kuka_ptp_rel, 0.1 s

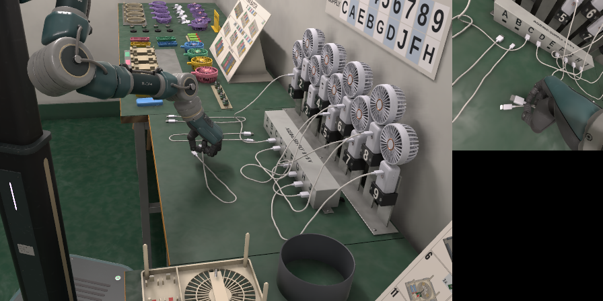R joints -52 7 33 113 13 -53 58, 105 -419 822, 3 24 -97, 24 -95 -23, 0, tips 18 39 106, 19 53 108, 7 43 70, -10 41 62, -22 40 56. Torso joints 877. Base. Camera -937 -696 1470, 85 17 -51, 22 -97 4

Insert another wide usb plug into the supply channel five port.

PTP_REL {A1 1.99, A2 2.17, A3 1.73, A4 -2.68, A5 3.41, A6 -4.18, A7 5.11}
SET_torso({t1 1.6})
